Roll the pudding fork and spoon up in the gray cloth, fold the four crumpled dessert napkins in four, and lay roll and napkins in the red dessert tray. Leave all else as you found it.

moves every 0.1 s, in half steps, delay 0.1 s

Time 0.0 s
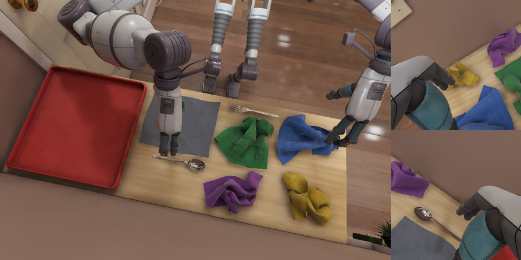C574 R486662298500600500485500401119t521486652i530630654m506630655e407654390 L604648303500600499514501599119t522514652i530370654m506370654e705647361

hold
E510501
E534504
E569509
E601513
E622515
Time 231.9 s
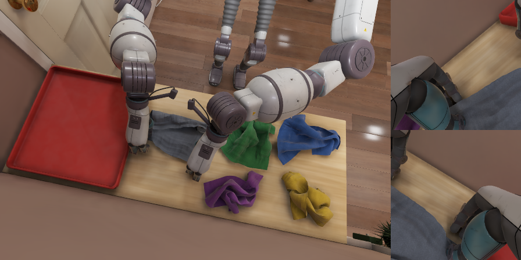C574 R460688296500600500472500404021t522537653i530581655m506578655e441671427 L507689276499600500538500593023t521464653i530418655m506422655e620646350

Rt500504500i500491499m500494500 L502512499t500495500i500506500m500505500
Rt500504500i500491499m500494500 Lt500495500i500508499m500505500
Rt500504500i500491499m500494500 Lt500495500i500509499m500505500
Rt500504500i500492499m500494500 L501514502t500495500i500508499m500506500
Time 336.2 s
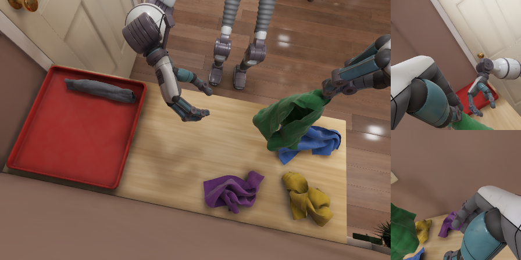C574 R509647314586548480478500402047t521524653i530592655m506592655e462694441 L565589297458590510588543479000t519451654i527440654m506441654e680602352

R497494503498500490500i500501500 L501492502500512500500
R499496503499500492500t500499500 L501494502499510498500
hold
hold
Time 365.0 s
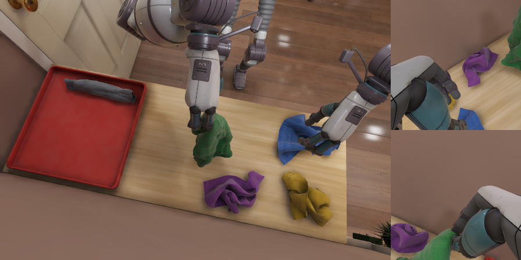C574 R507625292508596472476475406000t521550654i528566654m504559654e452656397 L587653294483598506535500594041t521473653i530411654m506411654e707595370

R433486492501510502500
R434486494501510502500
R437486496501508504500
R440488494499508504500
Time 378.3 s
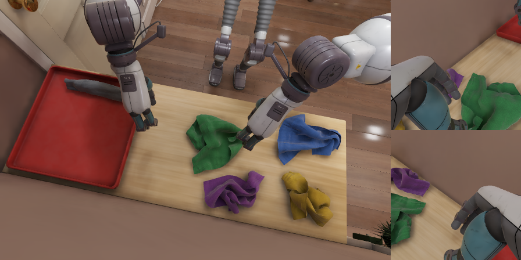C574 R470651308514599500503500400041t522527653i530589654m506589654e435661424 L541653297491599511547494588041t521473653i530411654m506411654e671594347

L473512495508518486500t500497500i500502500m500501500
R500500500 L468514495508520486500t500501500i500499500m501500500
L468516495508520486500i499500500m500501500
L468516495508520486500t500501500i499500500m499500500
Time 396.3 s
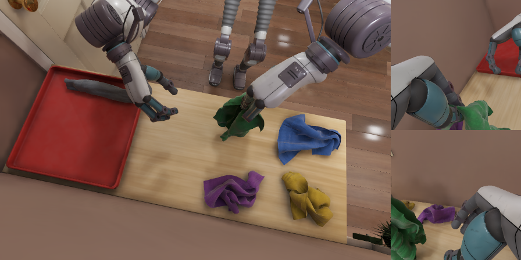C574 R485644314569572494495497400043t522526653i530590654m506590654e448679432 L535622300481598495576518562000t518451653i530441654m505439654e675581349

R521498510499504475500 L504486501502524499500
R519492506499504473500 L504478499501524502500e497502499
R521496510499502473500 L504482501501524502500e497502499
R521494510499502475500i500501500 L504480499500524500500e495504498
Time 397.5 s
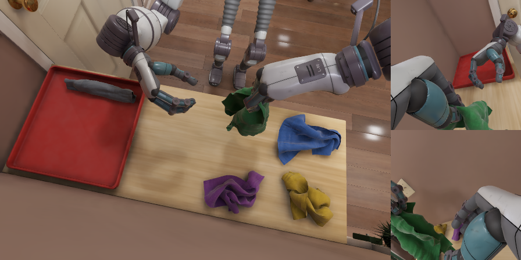C574 R498639319595529489488499401044t522526653i530590654m506590654e470696439 L537611300481598504596517521000t517451653i530442654m505438655e672586348

R513498506498502484500 L502490499502514499500e487500494
R512496504499502485500 L500486500500514500500e488494496
R512498504500502487500 L500492500500512500500e490502497
R508496504500502489500 L502490499500510500500e493502498
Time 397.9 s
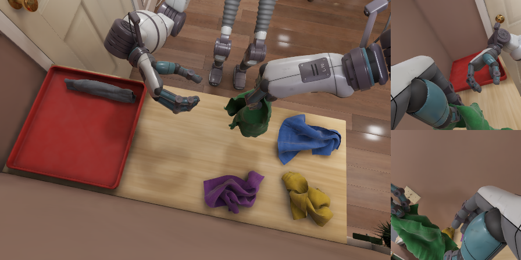C574 R501638320597519487487500401045t521525653i530590654m506591654e477701440 L537609300482598507598517511000t517451653i530442653m505438655e669586346

R505502502500500494500
hold
hold
hold
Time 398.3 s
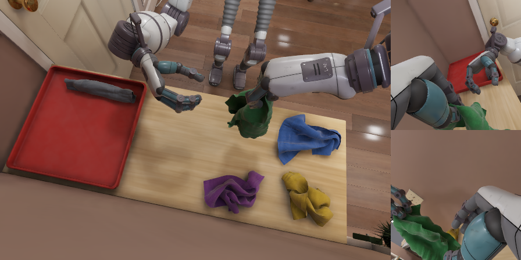C574 R502637320598514486486500401045t521525653i530590654m506591654e480701441 L537608300482598508598517507000t517451653i530442653m505438655e668586346

hold
hold
hold
hold
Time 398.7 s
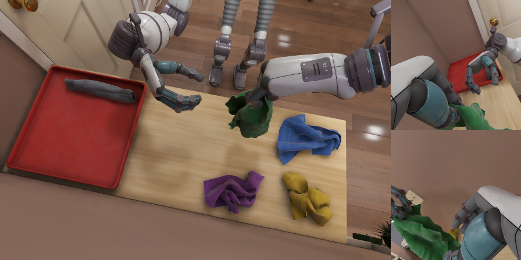C574 R502637320598514487486500401045t521525653i530590654m506591654e480701441 L537608300482598507598517507000t517451653i530442653m505438655e668586346

hold
hold
hold
hold
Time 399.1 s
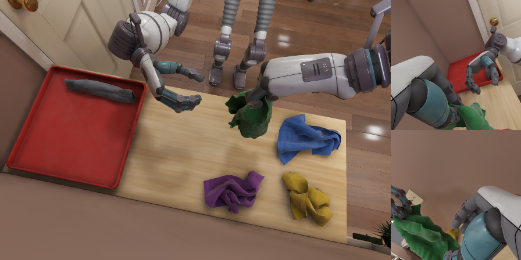C574 R502637320598514487486500401045t521525653i530590654m506591654e480701441 L537608300482598507598517507000t517451653i530442653m505438655e668586346

hold
hold
hold
R510500492501500497500t500501500m500499500
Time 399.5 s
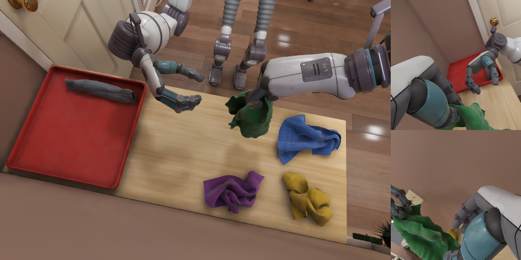C574 R502637320598514487486500401045t521525653i530590654m506591654e480701441 L537608300482598507598517507000t517451653i530442653m505438655e668586346

R520500484501500496500t500503500i500499500
R527500475t501510498i500495499m500497499
R530500472499500496500t500502500i500498500m500498500
R534500471499502496500t500503500i500498500
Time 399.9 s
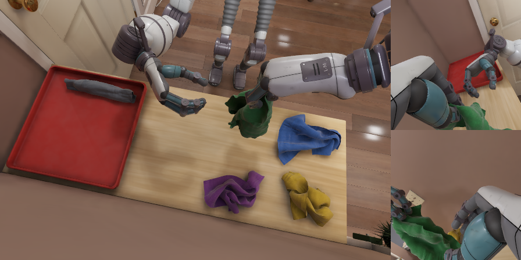C574 R506637316598512487487500401037t522531652i530588654m506589654e482701439 L537608300482598507598517507000t517451653i530442653m505438655e668586346

R534500471499502496500t500506499i500496500m500497500
R536500476501500496500t500498500i500499500m500499500
R534500481t500503500i500498500m500498500
R533500486t499495501i500502501m500500501
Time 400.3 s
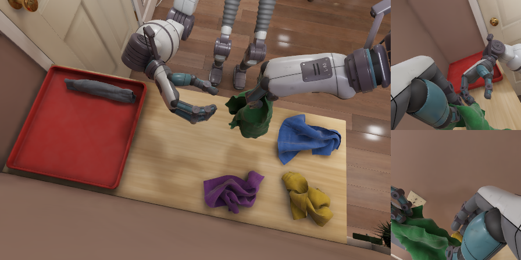C574 R513637311599509487487500401033t522533652i530585654m506587654e486702435 L537608300482598507598517507000t517451653i530442653m505438655e668586346

R533498490e499504498
R533500492m500501500e479500508
R531500493e483500506
R528498494e501500502
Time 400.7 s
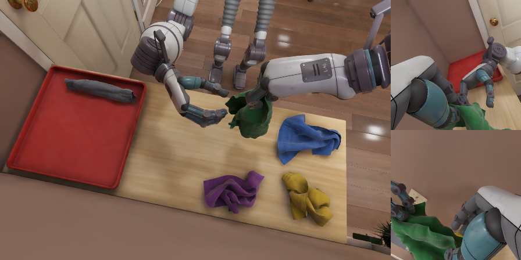C574 R521637309599509486486500401037t521529653i530587655m506587655e485702434 L537608300482598507598517507000t517451653i530442653m505438655e668587346

R528500496e515504499
R524500495e512504498
R518500498
R510500498
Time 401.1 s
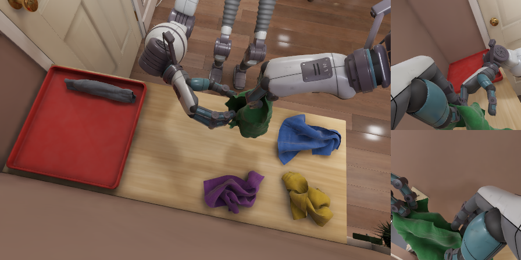C574 R525637308599509486486501401037t521529653i530587655m506588654e487702434 L537608300482598508598517507000t517451653i530442653m505438655e668587346

hold
hold
hold
hold
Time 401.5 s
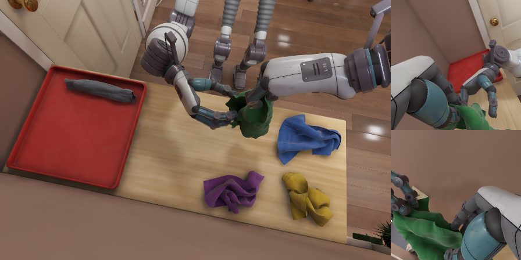C574 R526637308599509486486501401037t521529653i530587655m506588654e488702434 L537608300482598507598517507000t517451653i530442653m505438655e668587346

hold
hold
hold
hold
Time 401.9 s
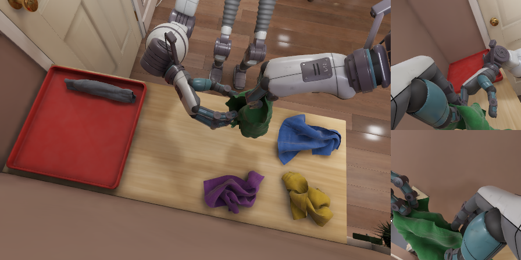C574 R526637308599509486486501401037t521529653i530587655m506588654e488702434 L537608300482598507598517507000t517451653i530442653m505438655e668587346

Rt500502500i500497500m500498500
Rt500505500i500494500m500495500
Ri500494500
Rt500504500i500494500m500495500
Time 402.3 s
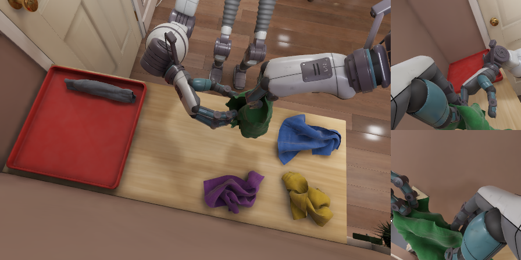C574 R526637308599509486486501401031t521532653i530583655m506585654e488702434 L537608300482598508598517507000t517451653i530442653m505438655e668587346

Rt500503500i500494500m500495500
Rt500503500i500494500m500495500
Rt500503500i500494500m500495500
Rt500504500i500494500m500495500
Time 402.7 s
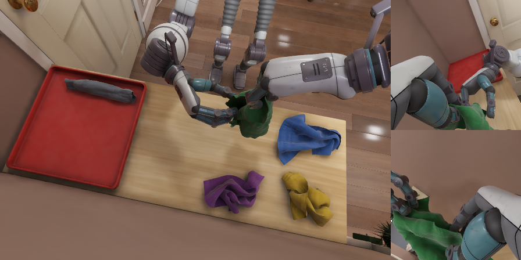C574 R526637308599509486486501401021t522536653i530576655m506579655e488702434 L537608300482598507598517507000t517451653i530442653m505438655e668587346

Rt500504500i500494500m500495500
Rt500504500i500493500m500495500
Rt500504500i500493499m500495500
Rt500504500i500493499m500495500
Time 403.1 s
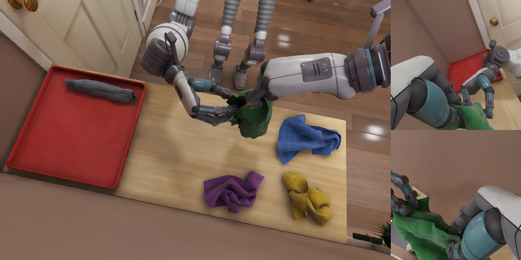C574 R526637308599509486486501401010t522540653i530569655m506573655e488702434 L537608300482598507598517507000t517451653i530442653m505438655e668587346

Rt500504500i500494499m500495500
Rt500504500i500495500m500495500
Rt500504500m500495500
Rt500505500m500495500
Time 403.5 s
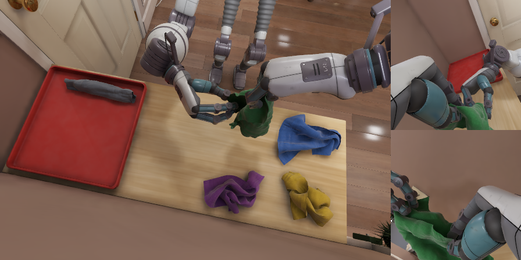C574 R526637308599509486486501401000t522544653i530563655m506567655e488702434 L537608300482598507598517507000t517451653i530442653m505438655e668587346

Rt500506500m500494500
Rt500507499
Rt500504499i500496499m500499499
Rt501518494i499487495m500494497
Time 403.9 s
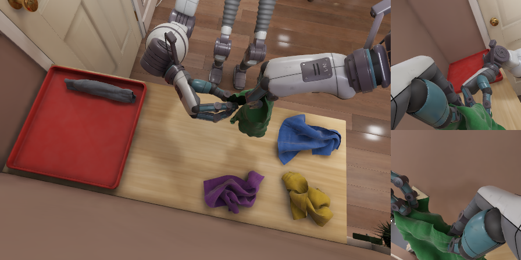C574 R526637308599509486486501401000t522546654i530564655m506561655e488702434 L537608300482598507598517507000t517451653i530442653m505438655e668587346

Rt503530488i498479491m501491495
Rt504538483i498475488m501489494
hold
hold
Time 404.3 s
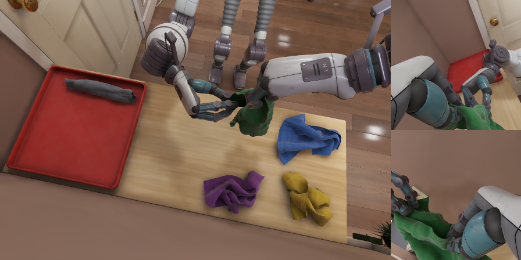C574 R526637308599509486486501401000t521548654i531561654m506559654e488702434 L537608300482598507598517507000t517451653i530442653m505438655e668587346

hold
hold
hold
hold
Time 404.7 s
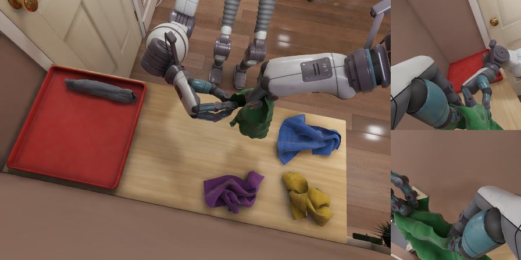C574 R526637308599509486486501401000t521548653i530562655m505559653e488702434 L537608300482598507598517507000t517451653i530442653m505438655e668587346

hold
hold
hold
hold
